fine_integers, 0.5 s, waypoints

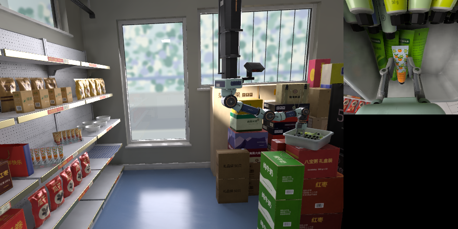R 571 -217 954, -13 -5 -99, 31 -95 1, 32. Base. Camera -983 -1396 1517, 31 93 -19, 94 -32 -4
57101,-21696,95448,30690,4878,-2058,3195,0,0,0

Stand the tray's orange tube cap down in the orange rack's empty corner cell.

58658,-21366,109869,27948,4494,5552,18,-17,26,-1
